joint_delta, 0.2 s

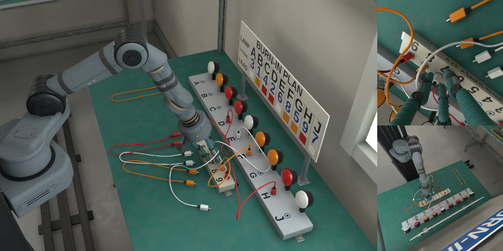R joints -30 64 56 100 -90 2 1, 605 -211 856, 31 -25 -92, -74 54 -40, 30. Torso joints 817. Base. Camera -146 -888 1945, 50 54 -68, 72 -69 -2

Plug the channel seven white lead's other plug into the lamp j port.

R513484447552507501496500 B500500500
